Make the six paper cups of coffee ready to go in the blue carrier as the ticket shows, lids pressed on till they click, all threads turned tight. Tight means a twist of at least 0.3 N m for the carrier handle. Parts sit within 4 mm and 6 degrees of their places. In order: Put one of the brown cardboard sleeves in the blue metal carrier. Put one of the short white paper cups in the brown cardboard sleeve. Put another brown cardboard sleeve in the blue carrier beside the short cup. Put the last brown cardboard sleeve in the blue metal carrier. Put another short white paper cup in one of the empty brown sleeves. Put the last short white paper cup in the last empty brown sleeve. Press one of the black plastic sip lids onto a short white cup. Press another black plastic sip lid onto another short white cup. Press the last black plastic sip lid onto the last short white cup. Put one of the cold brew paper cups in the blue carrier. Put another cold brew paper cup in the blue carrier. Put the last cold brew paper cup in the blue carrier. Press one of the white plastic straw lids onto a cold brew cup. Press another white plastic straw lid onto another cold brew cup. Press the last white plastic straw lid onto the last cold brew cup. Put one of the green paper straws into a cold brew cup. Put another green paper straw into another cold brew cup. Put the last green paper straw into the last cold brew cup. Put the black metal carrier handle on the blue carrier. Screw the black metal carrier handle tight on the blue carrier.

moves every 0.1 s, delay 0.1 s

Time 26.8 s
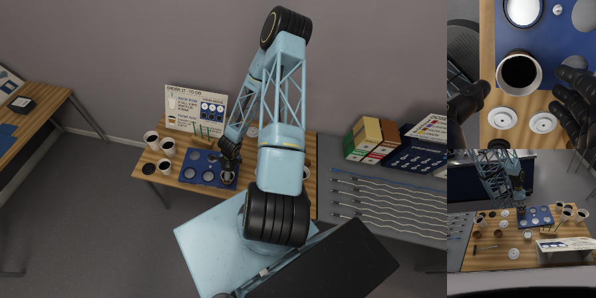C558 R506757372500600503509497600089t500443676i530555678m500555679r470555678e542580393

R528504516500480500500e499492498
R528505516500479500500e500495498
R527505516500479499500e501497498
R527504515500480499500e502498498
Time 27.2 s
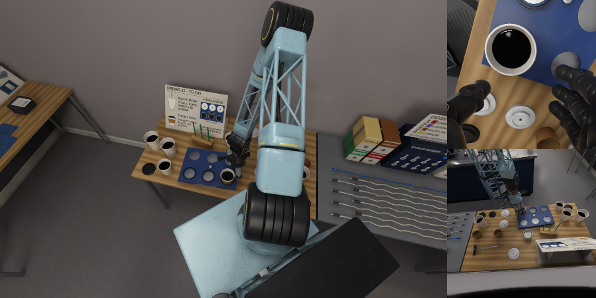C558 R515759378499600503483497599089t500443676i530555678m500555679r470555678e542578393

R527504515500480499500e503498499
R527504515500480500500e504499500
R527505516500480500500e506501500
R527504516500480499500e507501499
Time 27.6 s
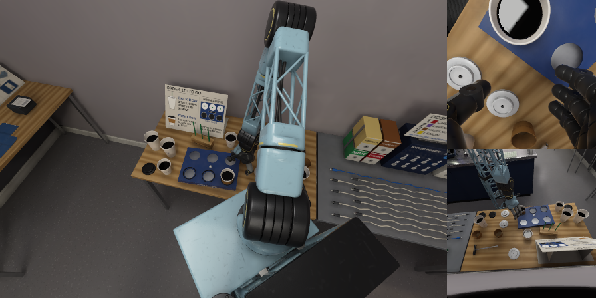C558 R526761384498600502456498590089t500443676i530555678m500555679r470555678e544577392

R527505515500480499500e508502499
R526504515500480500500
R527504516500480500500
R527504516500479500500
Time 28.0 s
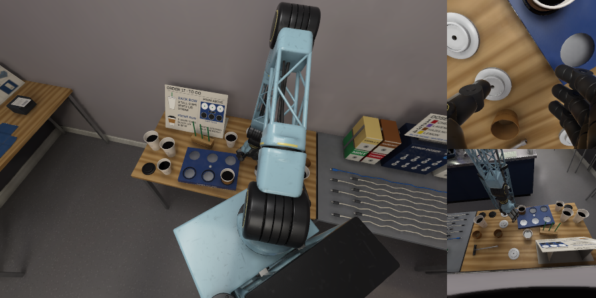C558 R537763390498600501432498573089t500443676i530555678m500555679r470555678e547578392

R527505516500479499500
R527505515500480499500
R526504515500480500500
R527504515500480500500
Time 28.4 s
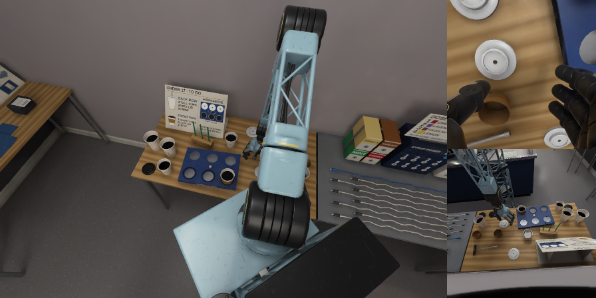C558 R548765396498600501414498550089t500443676i530555678m500555679r470555678e552579391

R528504515501480500500
R527505515501480499500
R527504516500480499500
R526504516500480500500
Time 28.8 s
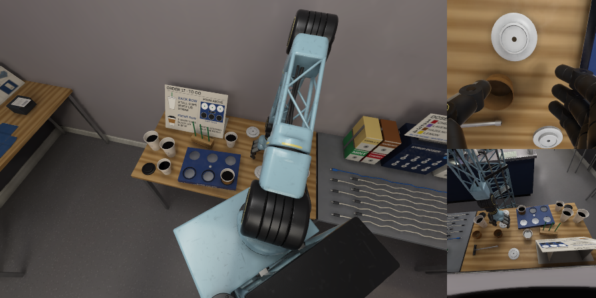C558 R559766402498600500403498524089t500443676i530555678m500555679r470555678e560582390

R526505515500480500500
R525507514500480500500
R519510512500481500500
R513512508500483500500
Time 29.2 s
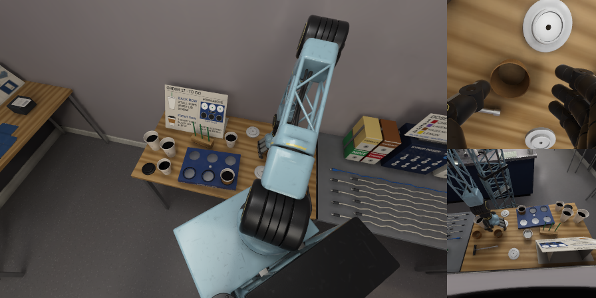C558 R571769409498600499400498491089t500443676i530555678m500555679r470555678e571587388

R507513504501487499500
R503510501501491499500
hold
hold
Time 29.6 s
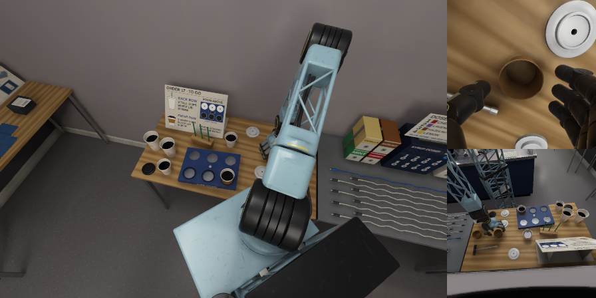C558 R573774410498600499403498474089t500443676i530555678m500555679r470555678e573591389

R500500500
hold
hold
hold
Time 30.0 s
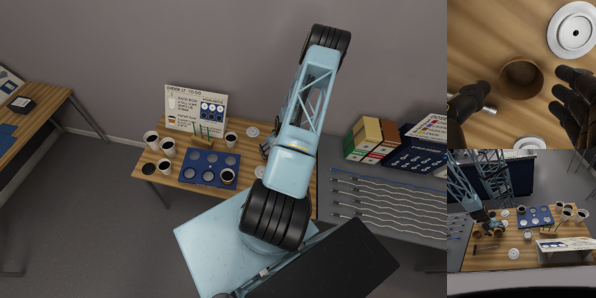C558 R573774410499600500403498475089t500443676i530555678m500555679r470555678e572591389

R500505499
R500511499
R500518500
R500520501t500501500i500499500m500499500r500499500
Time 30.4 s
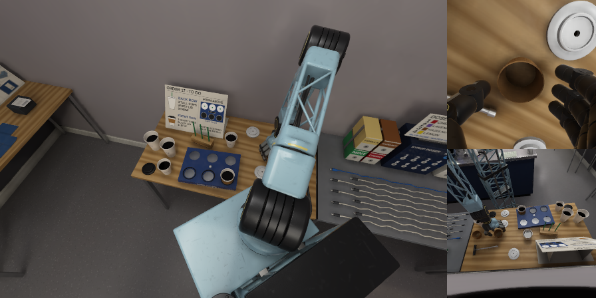C558 R573777410499600500403498475089t500443676i530555678m500555679r470555678e572594390

R499518500t500505500i500495500m500496500r500495500
R500513500t500508500i500492500m500492500r500492500
Rt500510500i500495500m500490500r500495500
R500502499t500503500i500499500m500499500r500499500
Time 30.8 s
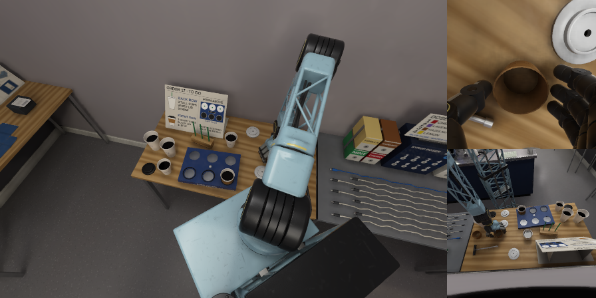C558 R573784410498600499403498475079t500448676i530550678m500550679r470550678e573600391

Ri500499500m500500499r500499500
Ri500495500m500500499r500495500
Rt500503500i500499500m500498500r500499500
Rt500501500i500499500m500499500r500499500
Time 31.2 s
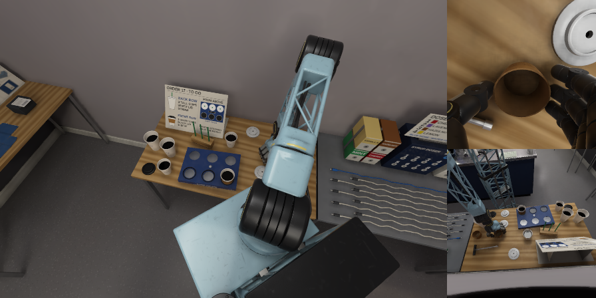C558 R573784410499600500403498475075t500450676i530548678m500548678r470548678e572600391

Rt500504500i500497500m500496500r500497500
Rt500501500i500499500m500499500r500499500
Rt500504500i500498500m500498500r500498500
R500499500t500504499
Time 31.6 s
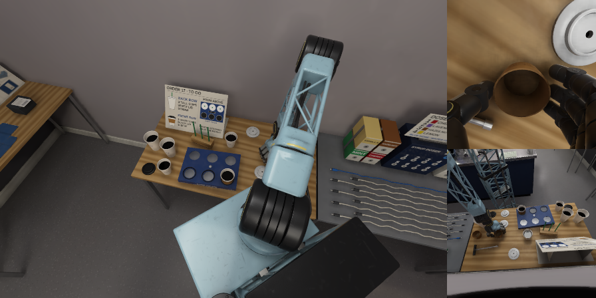C558 R573784410499600500403498475073t500451676i530545678m500548678r470545678e572600391

R500493500t500505499i500498499m500497499r500498499
R500486500
R500482500i500498500m500495500r500498500
R500482499m500494500
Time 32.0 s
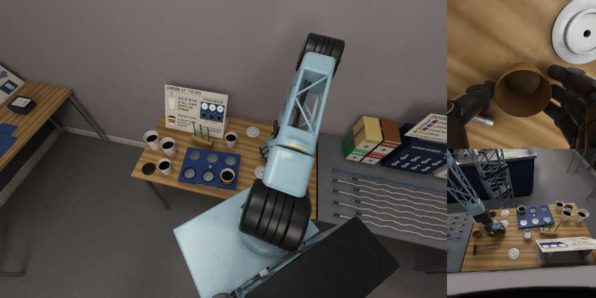C558 R573781410499600500403499475072t500454676i530543678m500548678r470543678e572597390

R500488500i500499500r500499500
Rr500499500
hold
hold
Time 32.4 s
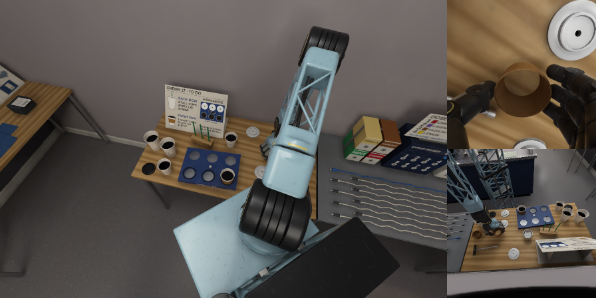C558 R573776410499600500403499475071t500454676i530542678m500548678r470542678e572593389

hold
R499493499500502500500
R496486499500504500500
R486482496500507500500
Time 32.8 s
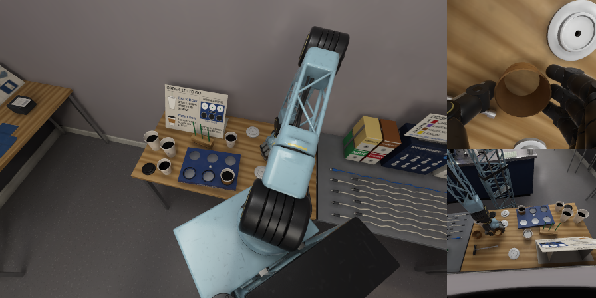C558 R573776410499600500403498476071t500454676i530542678m500548678r470542678e572592389

R474482491500509500500
R461482486500511500500
R453482483500513501500
R449483482500514501500
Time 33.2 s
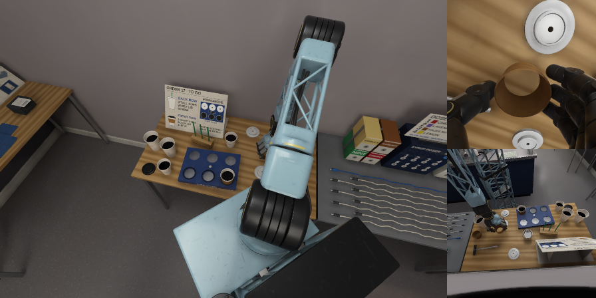C558 R561767406498600500401498490071t500454676i530542678m500548678r470542678e560582390

R449484481499515500500
R448484482499514500500
R448484481500514500500
R448483482500514500500
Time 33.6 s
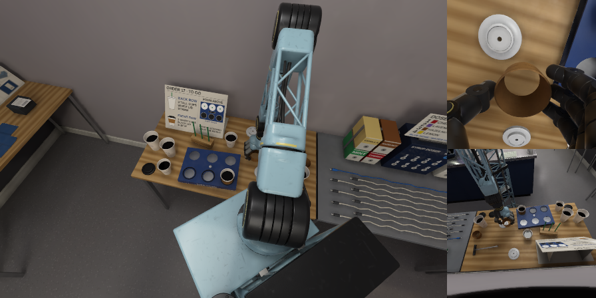C558 R543761400498600500400498508071t500454676i530542678m500548678r470542678e545576391

R449484481500514501500
R448484482500514501500
R449484481500514500500e459484492
R448483482499514500500e458483490
